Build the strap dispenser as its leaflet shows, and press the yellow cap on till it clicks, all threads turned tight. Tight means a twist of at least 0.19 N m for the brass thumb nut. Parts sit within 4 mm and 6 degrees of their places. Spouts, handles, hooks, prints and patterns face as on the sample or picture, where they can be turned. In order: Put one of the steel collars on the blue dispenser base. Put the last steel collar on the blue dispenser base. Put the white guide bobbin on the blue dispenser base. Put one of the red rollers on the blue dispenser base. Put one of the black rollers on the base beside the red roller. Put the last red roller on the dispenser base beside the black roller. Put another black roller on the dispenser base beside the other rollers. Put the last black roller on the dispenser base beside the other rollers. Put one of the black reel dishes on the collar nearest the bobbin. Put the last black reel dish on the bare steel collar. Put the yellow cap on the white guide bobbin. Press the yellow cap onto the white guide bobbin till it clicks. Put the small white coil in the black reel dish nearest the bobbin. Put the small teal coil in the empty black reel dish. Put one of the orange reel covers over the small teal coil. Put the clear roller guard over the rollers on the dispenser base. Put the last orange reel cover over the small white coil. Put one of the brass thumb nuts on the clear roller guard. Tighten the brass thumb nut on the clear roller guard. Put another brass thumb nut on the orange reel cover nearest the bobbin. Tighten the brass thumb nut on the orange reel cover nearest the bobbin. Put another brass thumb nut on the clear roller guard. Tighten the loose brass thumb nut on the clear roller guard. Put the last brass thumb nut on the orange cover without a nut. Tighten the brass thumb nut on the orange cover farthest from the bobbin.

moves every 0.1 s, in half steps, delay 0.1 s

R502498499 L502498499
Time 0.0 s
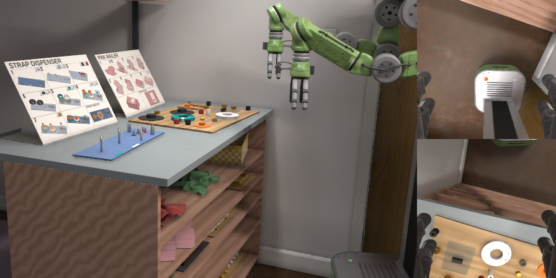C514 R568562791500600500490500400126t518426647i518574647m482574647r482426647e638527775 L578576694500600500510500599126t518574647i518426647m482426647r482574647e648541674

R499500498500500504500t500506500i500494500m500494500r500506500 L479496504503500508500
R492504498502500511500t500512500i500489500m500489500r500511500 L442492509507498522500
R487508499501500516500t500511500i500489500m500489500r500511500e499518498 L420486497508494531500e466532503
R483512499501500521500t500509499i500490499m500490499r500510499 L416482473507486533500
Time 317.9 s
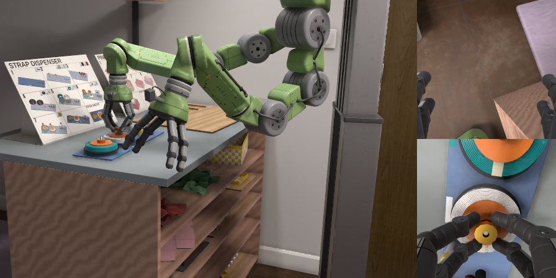C514 R422597665500600500401500511016t519484646i518516646m482516647r482483646e497543681 L467580524467591474425492566126t518574647i518426647m482426647r482574647e537567580

R504498502501498502500r500499500
R505498504501486502500i500499500r500502500
R505498504500468500500r500503500
R504496502500436500500
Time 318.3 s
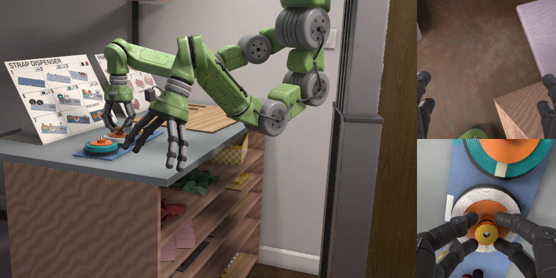C514 R422597665499600500400499499017t519483646i518517646m482516646r482482646e497544681 L467580524467591474425492566126t518574647i518426647m482426647r482574647e537567580

R504496502500406500500
R504498502502392499500
R502498503500390500500
R504500502500390500500
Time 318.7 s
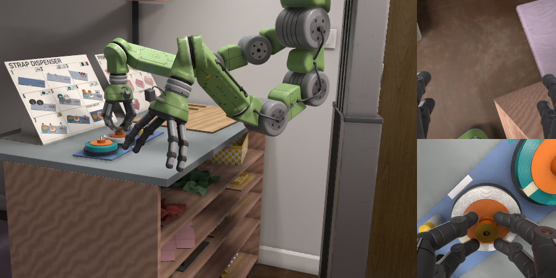C514 R422597665500600500429500430017t519483646i518516646m482516646r482483646e497543681 L467580524467591474425492566126t518574647i518426647m482426647r482574647e537567580

R504500502500390500500
R504498502500390500500
R504496502500392500500
R504498502500392500500
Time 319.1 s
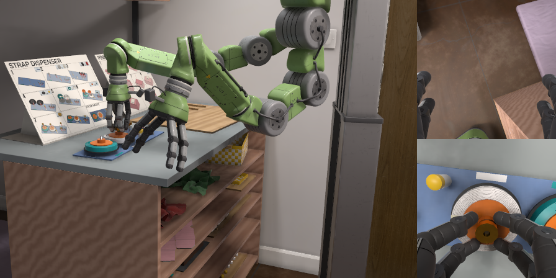C514 R422597665500600500504500400017t519483646i518516646m482516646r482483646e497542682 L467580524467591474425492566126t518574647i518426647m482426647r482574647e537567580

R504498502500390500500
R504498502500390500500
R503498501500390500500
R503498501498390501500
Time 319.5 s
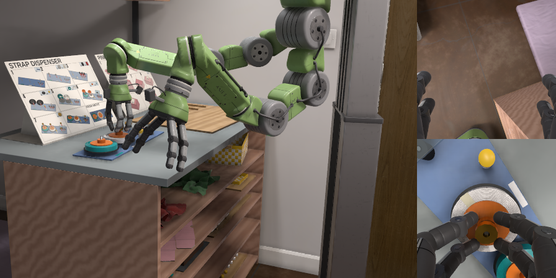C514 R422597665500600500576499436017t519483646i518516646m482516646r482483646e497540682 L467580524467591474425492566126t518574647i518426647m482426647r482574647e537567580

R504498502498390501500
R504498502500390500500e497496499 Le497498499
R502498503500390500500
R504498502500392500500
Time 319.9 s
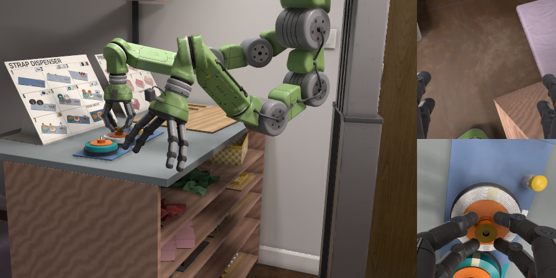C514 R422597665501600499599499514017t519483646i518516646m482516646r482483646e497539682 L467580524467591474425492566126t518574647i518426647m482426647r482574647e537567580

R503496501501392502500
R504498502500390500500
R504498502500390500500
R504498502498390501500
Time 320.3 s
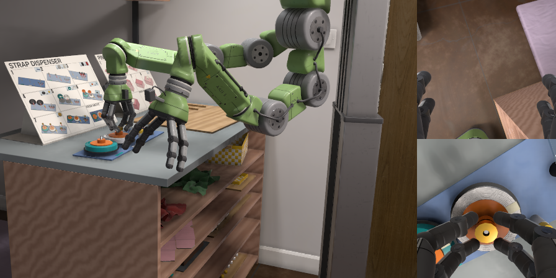C514 R422597665501600501557499582017t519483646i518516646m482516646r482483646e497537681 L467580524467591474425492566126t518574647i518426647m482426647r482574647e537567580

R504500502498390501500
R502498503500390500500
R504498502500390500500t500502500i500498500m500498500r500502500
R503498501500390500500t500504500i500496500m500495500r500504500
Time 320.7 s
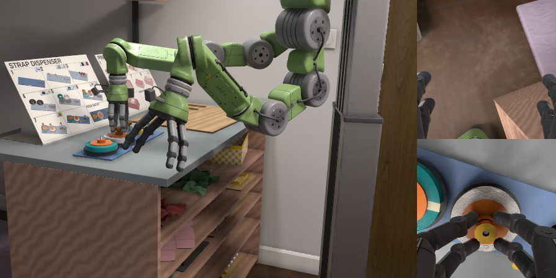C514 R422597665501600501477499597016t519484646i518516646m482516646r482484646e497534681 L467580524467591474425492566126t518574647i518426647m482426647r482574647e537567580

R504498502500400500500t500504500r500504500
R504496502500438500500t500504500i500496500m500495500r500504500
R504498502500486500500t500504500i500496500m500495500r500504500
R503498501498542501500t500504500i500496500m500495500r500504500
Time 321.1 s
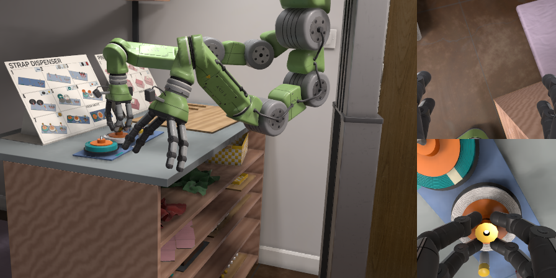C514 R422597665500600501436499577006t519489646i518511646m482510647r482488646e497532681 L467580524467591474425492566126t518574647i518426647m482426647r482574647e537567580

R504500502498588501500t500504500i500496500m500495500r500505500
R504500502500606500500t500504500i500495500m500499500r500505500
R504498502500610500500t499500500i500495500m500500499r500499500
R504498502500610500500t499502499i500498499m500496498r500503499
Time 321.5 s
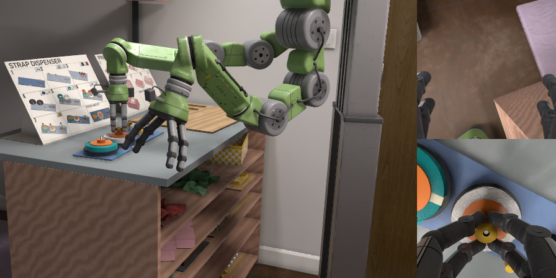C514 R422597665500600500504500600000t519492647i518508647m482509647r482491647e497535681 L467580524467591474425492566126t518574647i518426647m482426647r482574647e537567580

R504500502500610500500t500505497i500493496m500490496r500508496
R504498502500610500500t500509496i500489494m500485494r500513494
R504498502500610500500t500510496i500488495m500485494r500514494
R503498501500610500500i500489495
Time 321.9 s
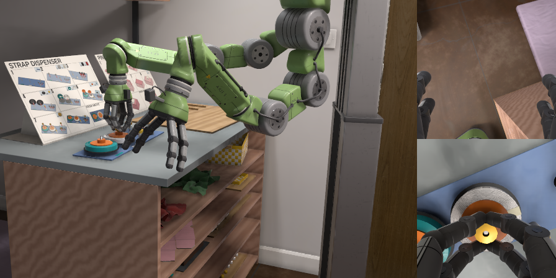C514 R422597665501600500577499564000t519494646i518506645m482505646r482493646e497538682 L467580524467591474425492566126t518574647i518426647m482426647r482574647e537567580

R503498501500610500500
R504498502500610500500m500488494r500511495
R504498502500610500500m500487494r500512495
R504498502500610500500i500489495
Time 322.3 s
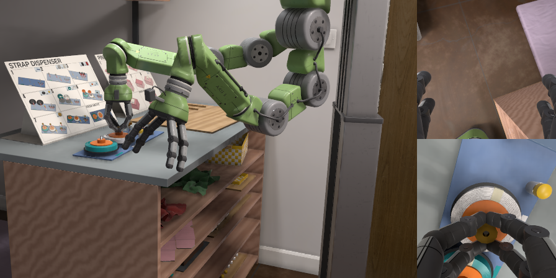C514 R422597665501600499599499486000t519494646i518506646m482505646r482494646e497541682 L467580524467591474425492566126t518574647i518426647m482426647r482574647e537567580

R504498502500610500500
R504498502500610500500r500512494
R504498502500610500500
R504498502500610500500
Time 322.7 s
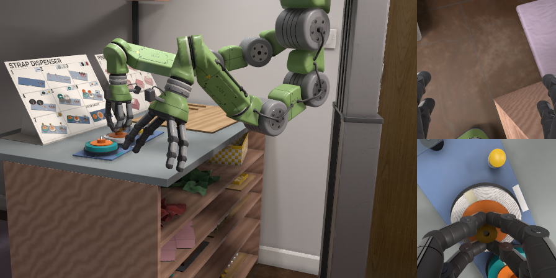C514 R422597665500600499556499417000t519494646i518506646m482505646r482494646e497543682 L467580524467591474425492566126t518574647i518426647m482426647r482574647e537567580

R504498502500610500500
R504498502500610500500
R504498502500610500500
R504498502500610500500
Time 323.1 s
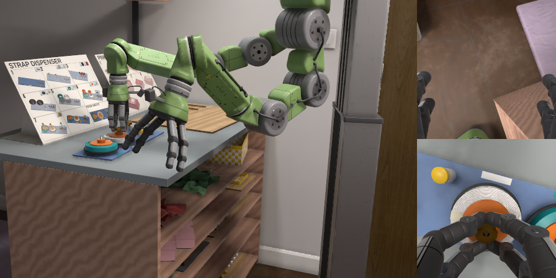C514 R422597665500600500476500403000t519494646i518506646m482505646r482494646e497544682 L467580524467591474425492566126t518574647i518426647m482426647r482574647e537567580

R504498502500610500500
R504498502500610500500
R504498502500610500500
R504498502500610500500
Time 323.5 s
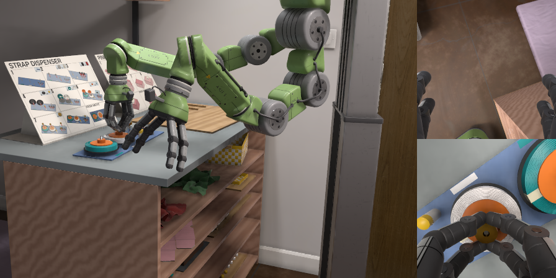C514 R422597665500600500412500453000t519494646i518506646m482505646r482494646e497544681 L467580524467591474425492566126t518574647i518426647m482426647r482574647e537567580

R504498502500604500500
R504498502499578503500t500503498i500494497m500493496r500506497
R504498502499548503500t500496500i500504500m500503499r500497499
R504498502500524500500t500490501i500510501m500510501r500491501
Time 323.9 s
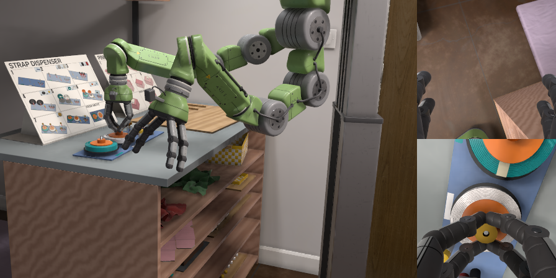C514 R422597665499600501401499510000t519493646i518506645m482506646r482493646e497544681 L467580524467591474425492566126t518574647i518426647m482426647r482574647e537567580

Ri500511501m500510501r500490501
Ri500510501m500509501r500492501
Ri500504500m500504500
R504498502500496500500i500501500r500499500
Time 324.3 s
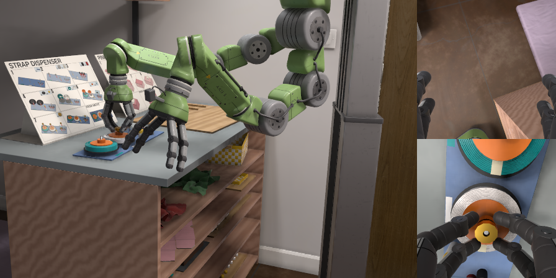C514 R422597665500600501401500514017t519484647i518517646m482516647r482484647e497544681 L467580524467591474425492566126t518574647i518426647m482426647r482574647e537567580

R506498501500486500500i500499500
R506498501498468501500
R503498501497434499500
R501498502499406498500
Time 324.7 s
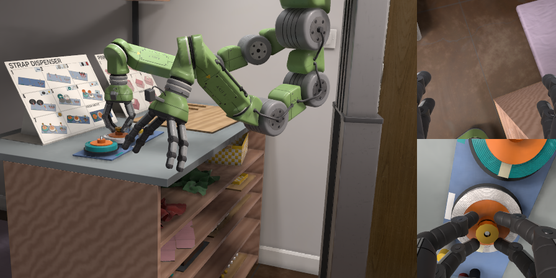C514 R422597665500600500401500486017t519484647i518517646m482517647r482483647e497544681 L467580524467591474425492566126t518574647i518426647m482426647r482574647e537567580

R502496503500394500500
R504498502500390500500
R504498502500390500500
R504498502500390500500
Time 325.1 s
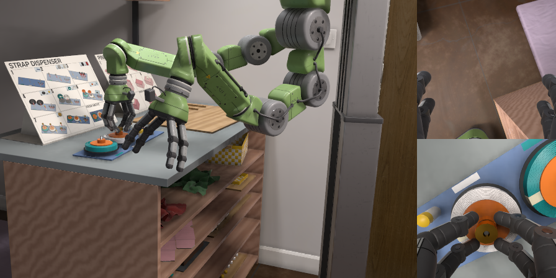C514 R422597665500600500443500418017t519484647i518517646m482517647r482483647e497543681 L467580524467591474425492566126t518574647i518426647m482426647r482574647e537567580

R504498502500390500500
R504498502498392501500
R504498502500390500500
R504498502500390500500
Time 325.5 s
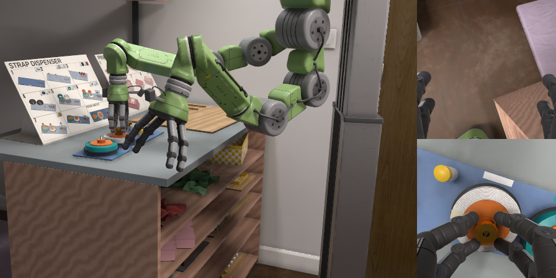C514 R422597665500600500523500403017t519484647i518517646m482517647r482483647e497542682 L467580524467591474425492566126t518574647i518426647m482426647r482574647e537567580

R503498501500390500500
R504498502500390500500
R504498502500392500500
R504498502500392500500
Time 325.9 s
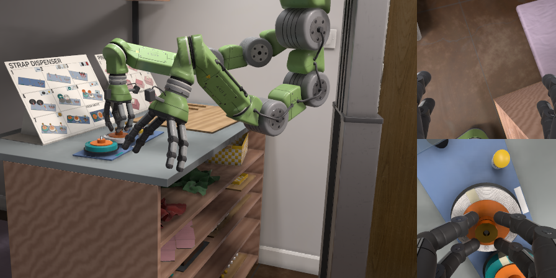C514 R422597665501600500587499451017t519484647i518517646m482517647r482483647e497540681 L467580524467591474425492566126t518574647i518426647m482426647r482574647e537567580

R503498501498390501500
R503498501498390501500
R504498502500390500500
R504498502500390500500
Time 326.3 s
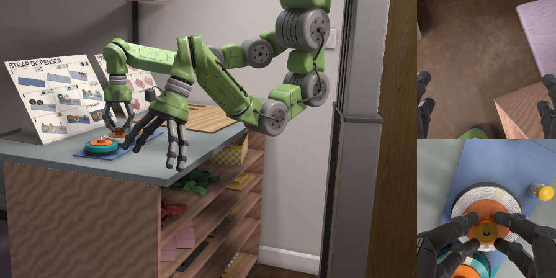C514 R422597665501600500595499532017t519484647i518517646m482517647r482483647e497538681 L467580524467591474425492566126t518574647i518426647m482426647r482574647e537567580

R504498502500390500500
R504498502498390501500
R504498502498390501500
R504498502500392500500
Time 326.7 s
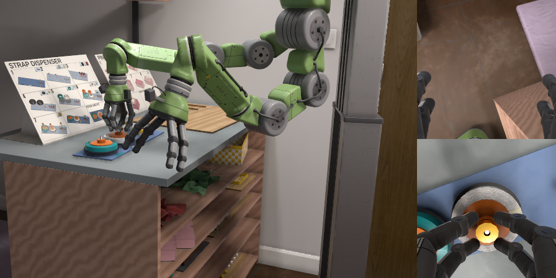C514 R422597665500600500540500592017t519484647i518517646m482517647r482483647e498535681 L467580524467591474425492566126t518574647i518426647m482426647r482574647e537567580

R504498502500392500500
R504498502498390501500t500504500i500498500m500497500r500503500
R504498502498390501500t500506500i500496500m500495500r500505500
R504498502500398500500t500506500i500496500m500495500r500505500
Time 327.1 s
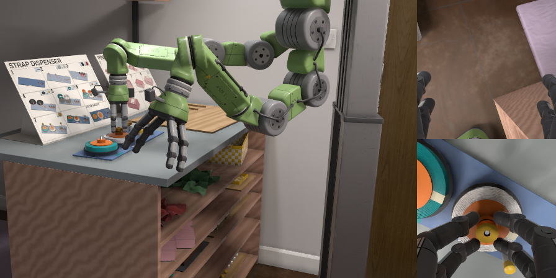C514 R422597665500600500459500591012t519487647i518515646m482515647r482486647e498532682 L467580524467591474425492566126t518574647i518426647m482426647r482574647e537567580

R502498503501436502500t500506500i500495500m500495500r500505500
Rt500506500i500495500m500495500r500505500
Rt500505500i500495500m500495500r500505500
R503496501500500500500i500495500m500495500r500505500
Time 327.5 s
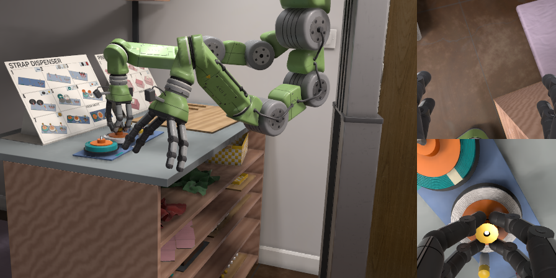C514 R422597665500600500435499576000t519494647i518510647m482509647r482491647e498531681 L467580524467591474425492566126t518574647i518426647m482426647r482574647e537567580

Ri500495500m500495500r500505500
R504498502t499504498i500495498m500495498r500505498
R504498502500508500500t499508496i500490495m500490495r500510495
R504498502500546500500t500510495i500487494m500487493r500513493e497520499 Le497498499
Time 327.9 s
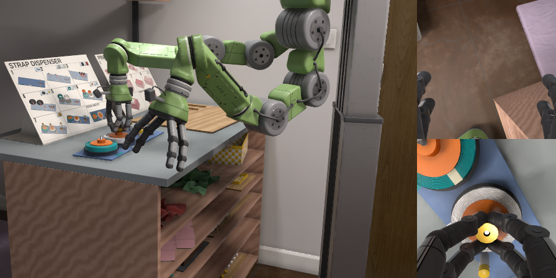C514 R422597665500600501437500577000t519496647i518507647m482507647r482494647e498531681 L467580524467591474425492566126t518574647i518426647m482426647r482574647e537567580

R504498502500588500500t500510495i500486493m500485493r500515493
R504498502498606501500t499509495i500487493m500486493r500513493
R504496502498608501500t499510495i500486493m500485493r500514493
R504496502500608500500i500484492m500484492r500516492
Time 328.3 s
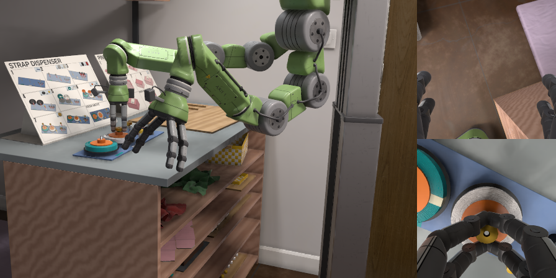C514 R422597665500600500505500600000t519498646i518504645m482503645r482497645e498537682 L467580524467591474425492566126t518574647i518426647m482426647r482574647e537567580

R503496501500608500500t499512494i500483491m500484491r500516491
R503496501500610500500
R504496502500610500500t499511494i500484491
R504498502500608500500i500485492m500485492r500515492
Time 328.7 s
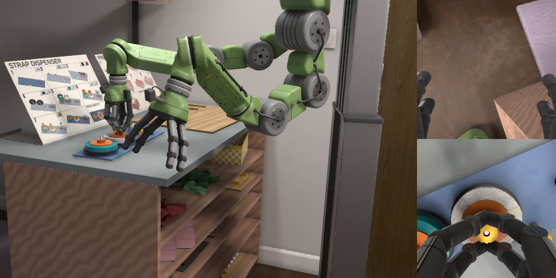C514 R422597665500600500577500564000t520498646i518504645m482503645r482497645e497539681 L467580524467591474425492566126t518574647i518426647m482426647r482574647e537567580

R504498502500608500500
R504496502500610500500i500484492
R504498502500610500500
R504498502500608500500
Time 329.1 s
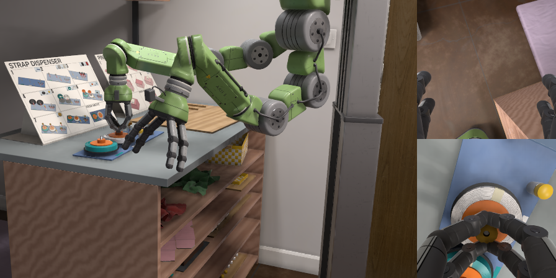C514 R422597665500600500599500487000t520498646i518504645m482503645r482497645e497541681 L467580524467591474425492566126t518574647i518426647m482426647r482574647e537567580

R504496502500608500500m500484491
R504498502500610500500
R504498502500610500500
R504496502500610500500
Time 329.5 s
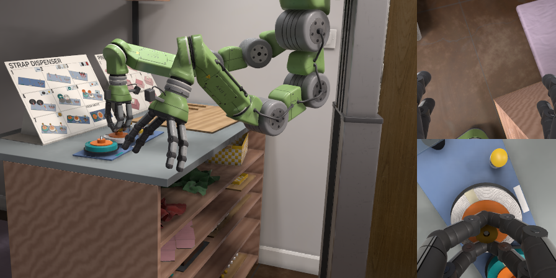C514 R422597665500600500557500418000t520498646i518504646m482503645r482497645e497543681 L467580524467591474425492566126t518574647i518426647m482426647r482574647e537567580

R504498502500608500500r500516491
R506498501500608500500i500483491
R506498501500610500500t499514493
R506498501500610500500
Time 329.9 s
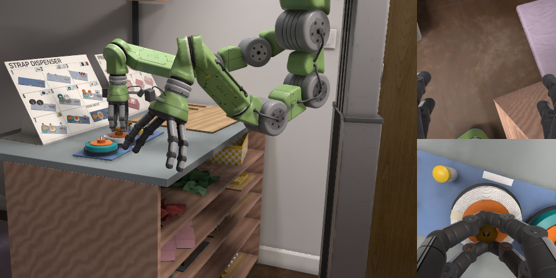C514 R422597665500600500479500402000t520496646i518504646m482506646r482498645e497544681 L466580524467591474425492566126t518574647i518426647m482426647r482574647e537567580

R504498502500602500500t499514493m500481490
R505498504500564500500
Rt499516492m500479489
Rt499513493
